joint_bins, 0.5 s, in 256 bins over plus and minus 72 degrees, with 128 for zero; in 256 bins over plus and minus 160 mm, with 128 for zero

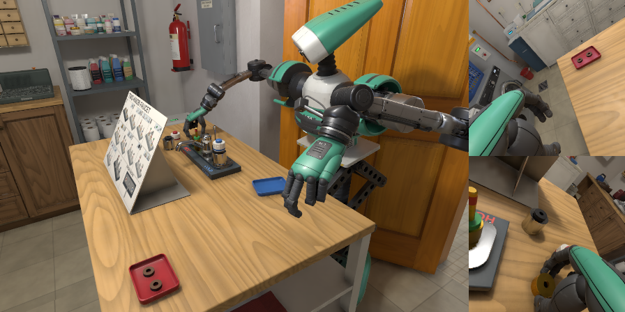R joints 86 103 -81 131 56 -61 62, 437 -409 18, 1 1 -100, 92 -40 0, 32, tips 15 24 124, 24 71 125, 6 71 125, -10 40 63, -21 39 57. L joints 120 81 -90 101 -103 76 -148, 545 428 171, 0 0 -100, -98 -21 0, 40, tips 14 -19 124, 24 -74 125, 7 -74 125, -10 -40 66, -21 -39 59. Torso joints 188. Base. Camera 904 801 519, -43 -79 -43, -87 49 -3

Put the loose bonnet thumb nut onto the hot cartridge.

133 128 137 129 140 120 119 45 128 129 128 128 127 127 128 127 128 128 128 125 128 128 126 128 128 128 128 128 128 128 107 128 128 128 128 128 128 128 128 128 128 128 128 128 128 128 128 128 128 128
